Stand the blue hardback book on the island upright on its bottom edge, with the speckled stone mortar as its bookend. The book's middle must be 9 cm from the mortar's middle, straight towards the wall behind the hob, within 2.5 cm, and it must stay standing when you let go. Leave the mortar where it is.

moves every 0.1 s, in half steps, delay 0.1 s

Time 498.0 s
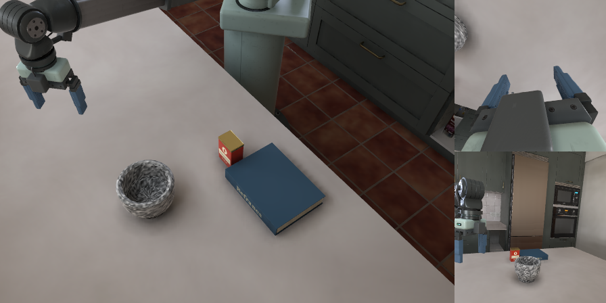C552 R405666418500600500401500516094e417616439

hold
R511502494500494500500
R530504486500484500500
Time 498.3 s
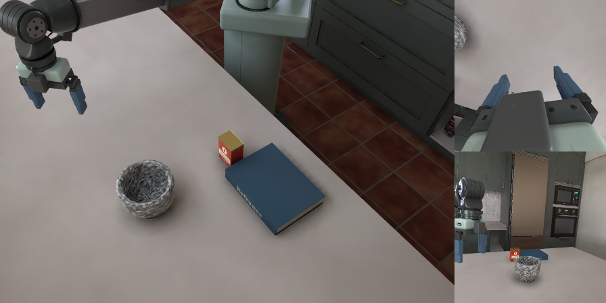C552 R405666418500600500401500515094e418616438

R560508469500470500500
R585510455500456500500
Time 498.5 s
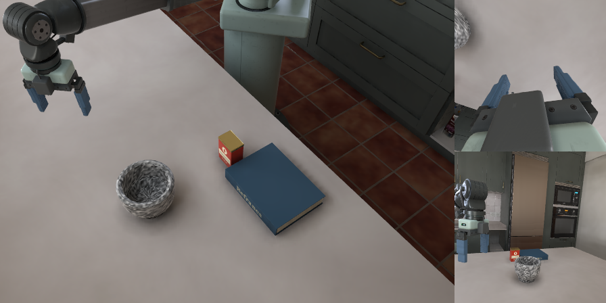C552 R411667415500600500400500506094e423617436

R604512447500446500500
R613514442500440500500
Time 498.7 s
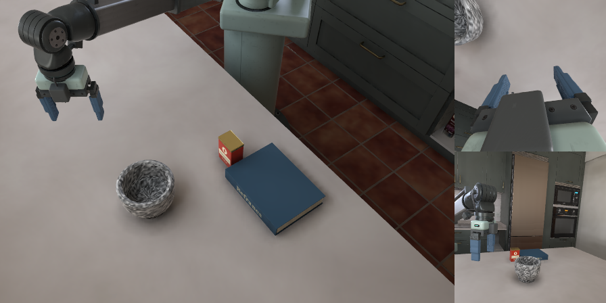C552 R421668410500600500401500486094e432618431

R613514442500440500500
R616514440500438500500
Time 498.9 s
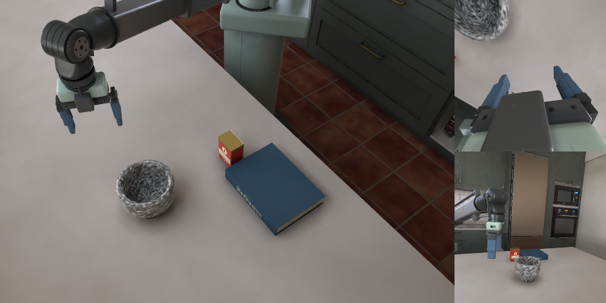C552 R433670404500600500406500465094e443619425

R613512442500440500500
R615514441499440498500
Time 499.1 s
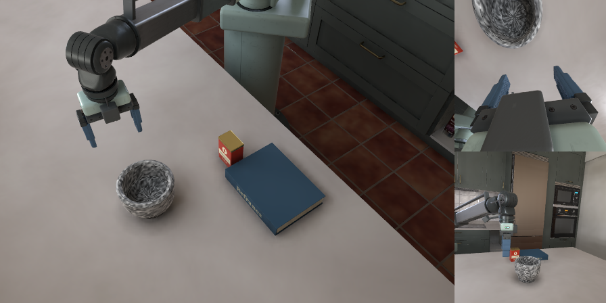C552 R445671398499600500416500446094e454620420

R612514441499440498500
R616514440500438500500
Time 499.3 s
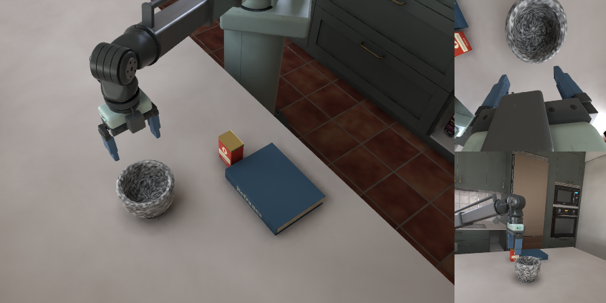C552 R456672392500600500429500429094e464622415

R616514440500440500500
R618514441500440500500
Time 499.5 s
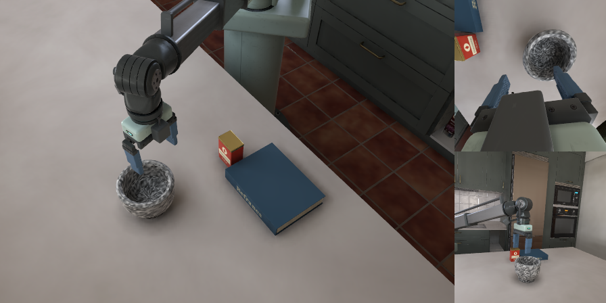C552 R468674385500600500446500416094e475623409

R613514442500440500500
R616514440500438500500
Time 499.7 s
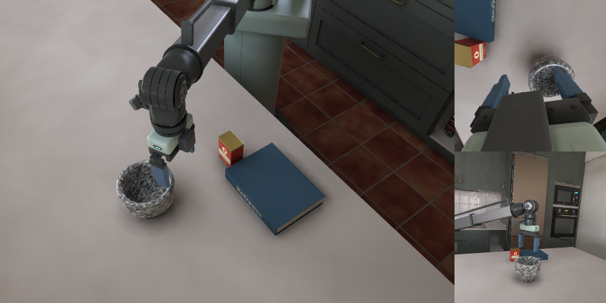C552 R480675379499600500466500406094e485624403

R610514442499440498500
R605514444499444498500
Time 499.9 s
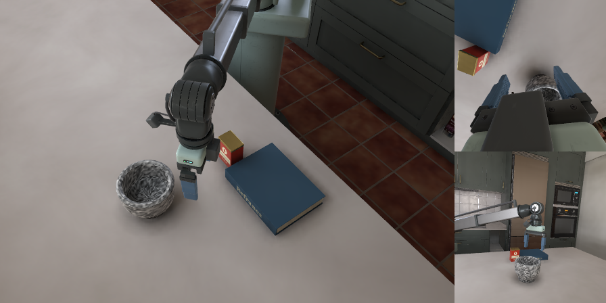C552 R491677373500600500487500401094e495625397

R589512454500454500500
R567508465500466500500
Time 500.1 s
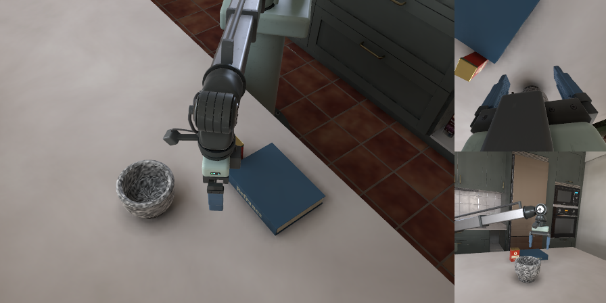C552 R501678368499600500504500400094e504626392

R537504482502480499500
hold
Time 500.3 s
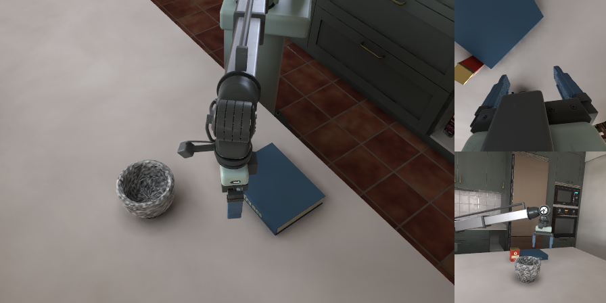C552 R506678366500600500513500401094e508627390

hold
hold
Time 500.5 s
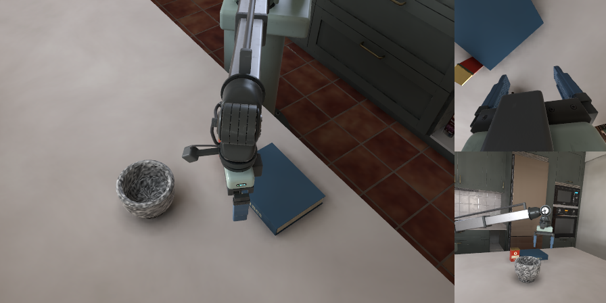C552 R506678366500600501514501401094e509627390

hold
hold
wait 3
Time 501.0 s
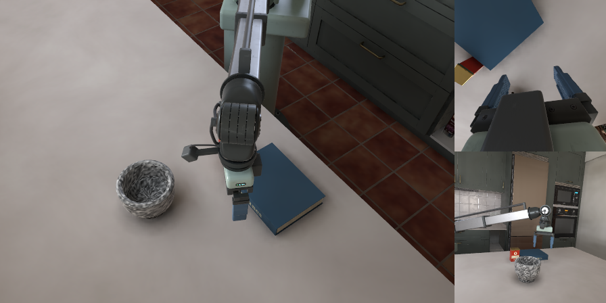C552 R506678366500600500513500401094e508627390

R500508500500494500500
R501518502500486500500
R504534502500478500500
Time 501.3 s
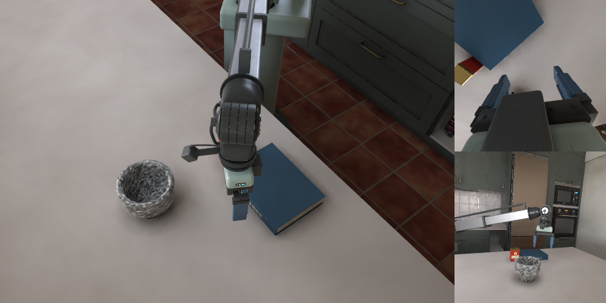C552 R506679366500600500516500401094e508628390

R507546505500470500500
R508556504500464500500
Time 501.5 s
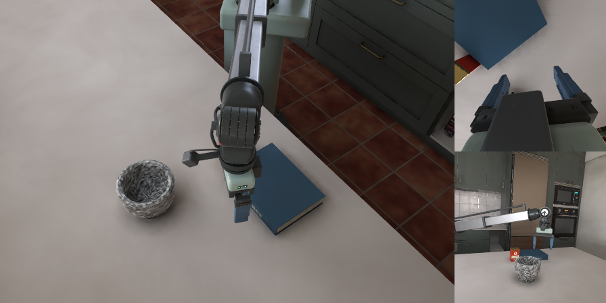C552 R507683366500600501525501403094e509633390

R508558504500460500500
R509562505500458500500
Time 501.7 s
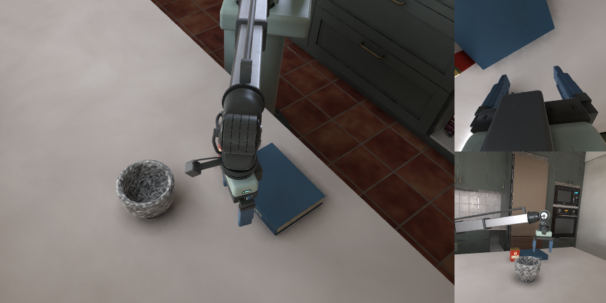C552 R508689367500600501537501407094e510638391

R512558508499462498500
R519556510499474498500
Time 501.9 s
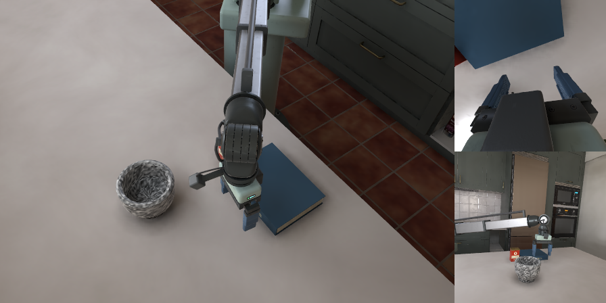C552 R508695367500600501550501414094e511644392

R526548515500486500500
R529528520
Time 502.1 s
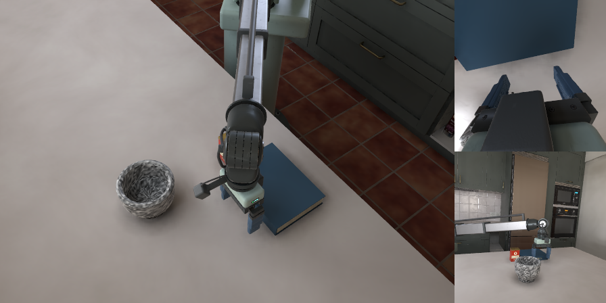C552 R511701368501600500558500418094e513648393

R532514523
R538502523500496500500
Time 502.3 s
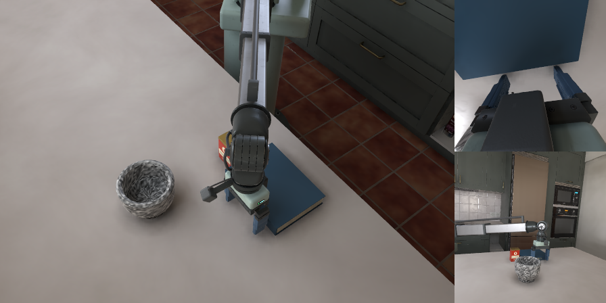C552 R514703371500600500558500419094e516650396

R546500521500488500500
R559500524500482500500
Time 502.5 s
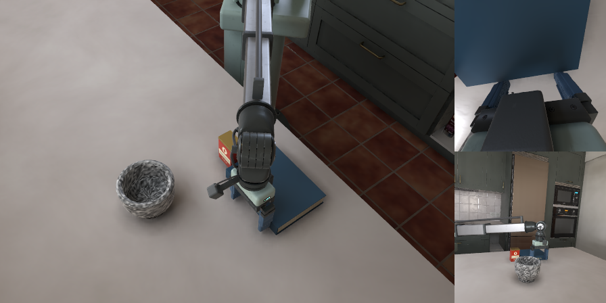C552 R518704373500600500560500420094e520650398

R564500524500478500500
R570500528500476500500
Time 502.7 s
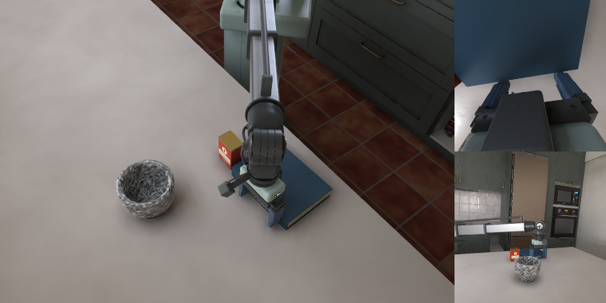C552 R523704375500600500565500424094e526650400

R570500528500476500500
R568500529500476500500
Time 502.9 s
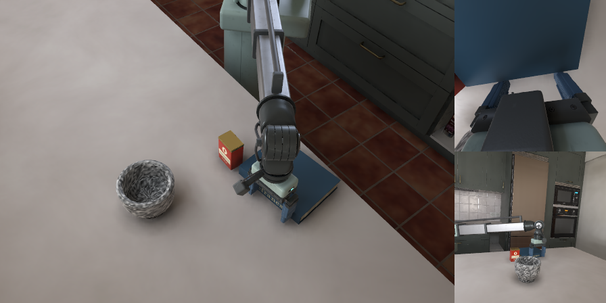C552 R531704378500600500572500431094e532650403

R568500529500476500500
R568500529500478500500
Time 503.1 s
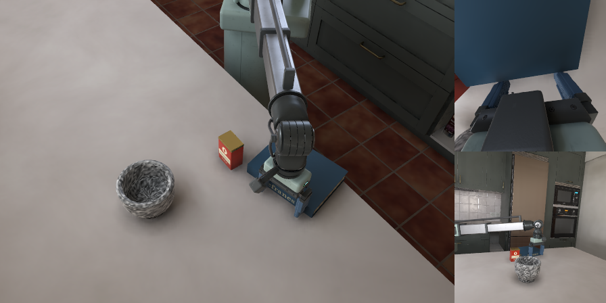C552 R537704381499600500578500437094e539650406

R566500529502478499500
R555500525502482499500
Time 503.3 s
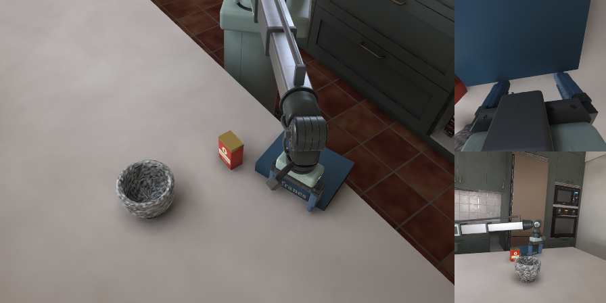C552 R544704384499600500583500444094e545650409

R539500519499488498500
R522500511499494498500
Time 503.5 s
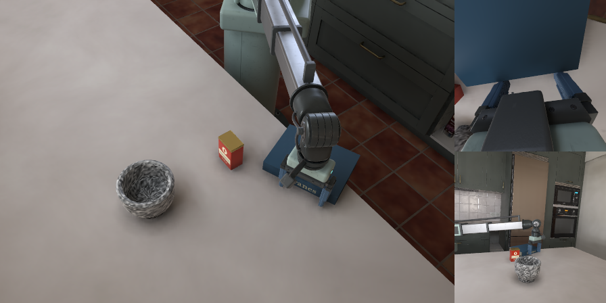C552 R550704386500600500586500449094e548650411

R508500504
hold
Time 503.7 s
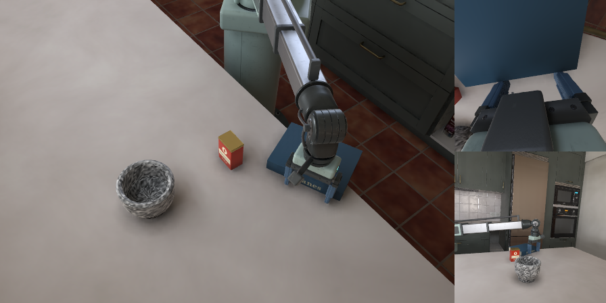C552 R551704387500600500587500451094e549650412

hold
R499480498500500500474
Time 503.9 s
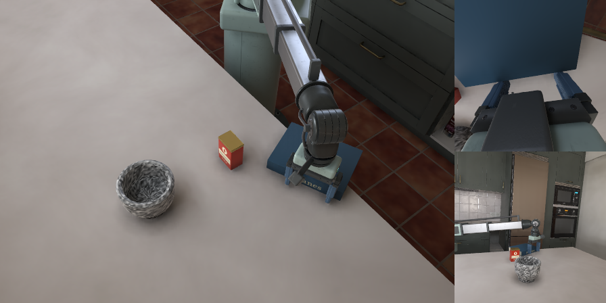C552 R552704387500600500587500451094e549650412

R498458494498502501500
R497440490486514502500
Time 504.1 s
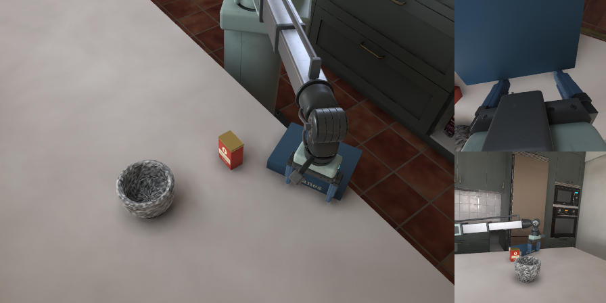C552 R551700386500600499587500450094e549647411

R500432487471526503500
R511434494461534504500
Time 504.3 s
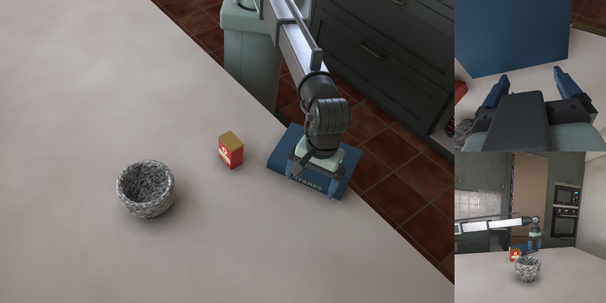C552 R551693385499600490582496443086e550641415

R527442501459538503500
R544454513456540503500
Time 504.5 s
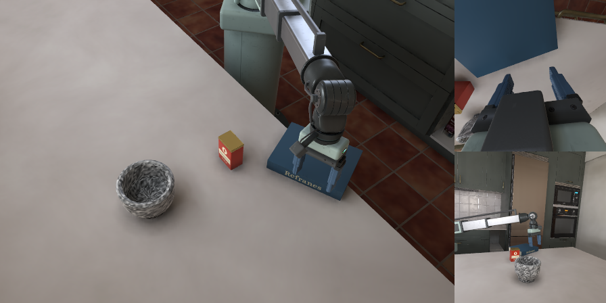C552 R554687385495597476574488434068e553637423

R553468521456540503500
R557480525454540504500
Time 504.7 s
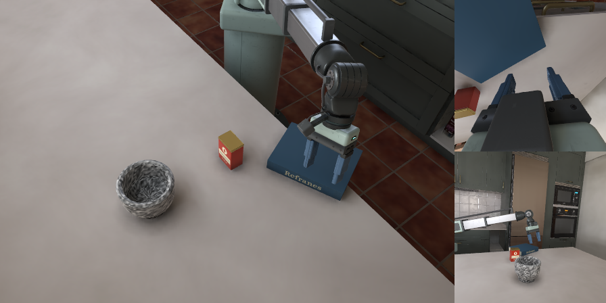C552 R559683387490592463564478427068e561636432

R559488527454540504500
R557490528456540503500
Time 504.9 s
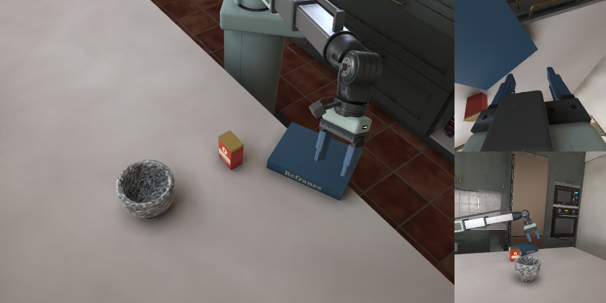C552 R565682390482585451554467423068e569639442

R558490530456540503500
R557490531456540503500
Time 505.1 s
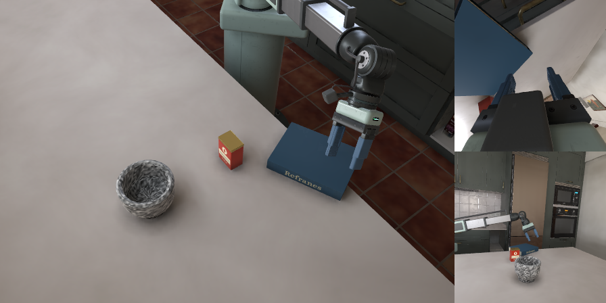C552 R570681393474576441543455422068e579642450

R558490532456540503500
R555490532456540503500
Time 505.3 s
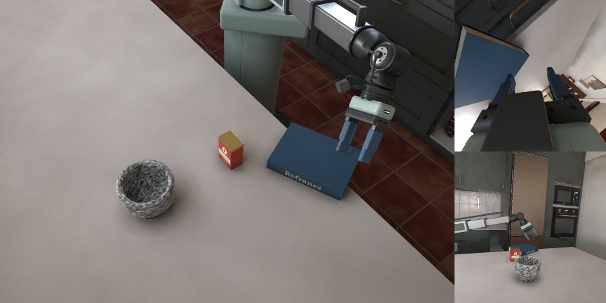C552 R576679396464566434533443425068e589647457

R555490532457540505500
R556492536456540503500
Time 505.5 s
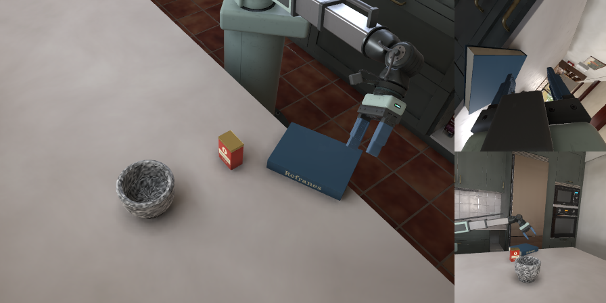C552 R582678399453555431524432430068e599651462

R553498536456540503500
R551508536456540503500
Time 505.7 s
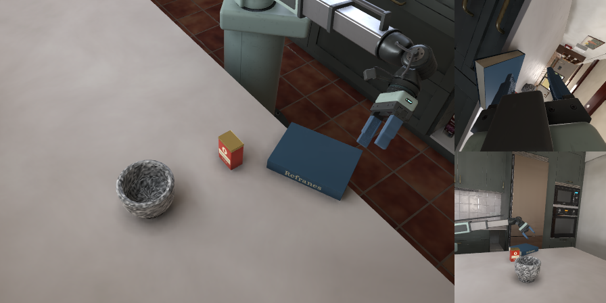C552 R588678403443543430515422439068e609657465

R548518533457540505500
R538532531457540505500
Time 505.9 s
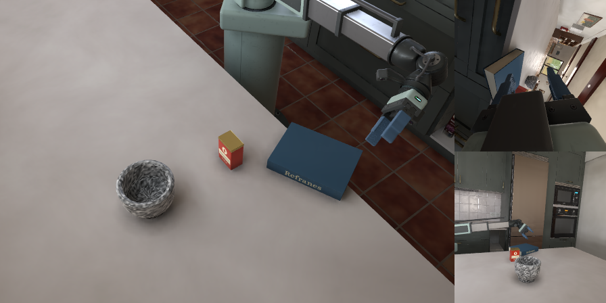C552 R593680407433532433509414450068e619664467

R532548526456540503500
R517558520456540503500
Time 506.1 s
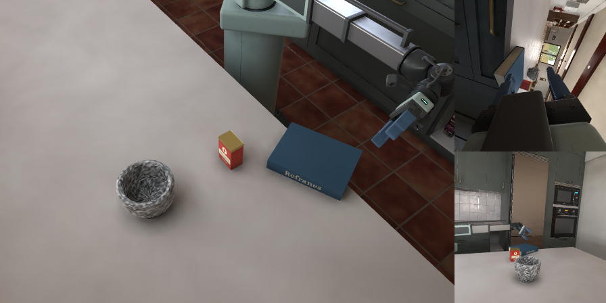C552 R596684409424521439504407463068e627673466

R506564516457540502500
R496564511459538503500
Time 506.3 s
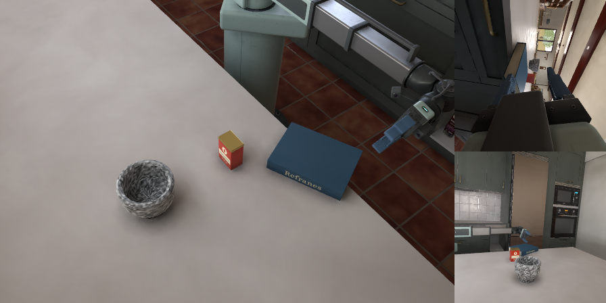C552 R597691411415511448501402478068e632684462

R492558506463534502500
R491548502473526502500
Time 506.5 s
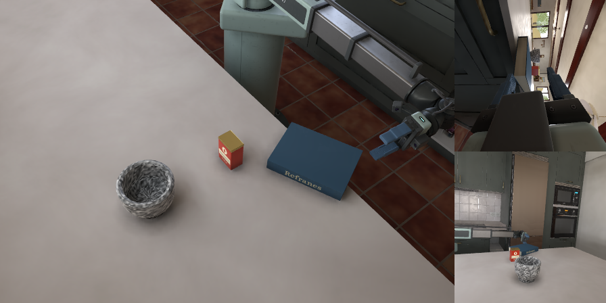C552 R596697412409503458500400492068e635694457

R491536502483518501500
R494520502
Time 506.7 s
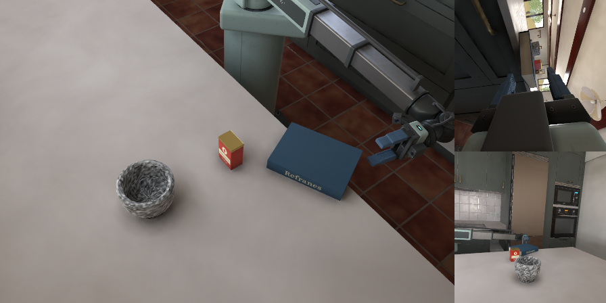C552 R596701412407500464500400499068e636699454

hold
hold
